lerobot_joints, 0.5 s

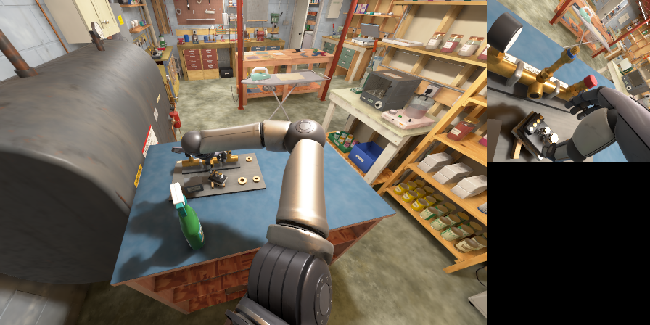R joints 146 70 26 107 -112 -89 110, 452 -415 110, 0 0 -100, 16 -99 0, 59, tips 13 4 104, 18 75 105, 3 75 105, -11 75 102. Torso joints 807. Base. Head -57 43. Camera 98 -70 577, 39 -61 -69, -84 -54 0
{"j1.pos": 146.4, "j2.pos": 69.9, "j3.pos": 26.2, "j4.pos": 106.5, "j5.pos": -111.5, "j6.pos": -88.9, "j7.pos": 110.5, "grip.pos": 73, "thumb_x.pos": 12.6, "thumb_y.pos": 3.7, "thumb_z.pos": 104.1, "index_x.pos": 17.8, "index_y.pos": 75.2, "index_z.pos": 105.4, "middle_x.pos": 3.5, "middle_y.pos": 75.1, "middle_z.pos": 104.9, "ring_x.pos": -10.7, "ring_y.pos": 75.3, "ring_z.pos": 102.0, "t1.pos": 807.5, "forward.pos": 0.0, "left.pos": 0.0, "turn_left.pos": 0.0, "pan.pos": -57.4, "tilt.pos": 43.2}

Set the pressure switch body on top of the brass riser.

{"j1.pos": 141.7, "j2.pos": 68.9, "j3.pos": 27.1, "j4.pos": 105.9, "j5.pos": -111.9, "j6.pos": -87.5, "j7.pos": 114.8, "grip.pos": 74, "thumb_x.pos": 12.7, "thumb_y.pos": 3.1, "thumb_z.pos": 104.9, "index_x.pos": 18.0, "index_y.pos": 75.5, "index_z.pos": 105.3, "middle_x.pos": 3.5, "middle_y.pos": 75.2, "middle_z.pos": 105.3, "ring_x.pos": -10.6, "ring_y.pos": 74.7, "ring_z.pos": 102.5, "t1.pos": 806.7, "forward.pos": -0.2, "left.pos": 0.1, "turn_left.pos": 0.0, "pan.pos": -57.3, "tilt.pos": 43.2}
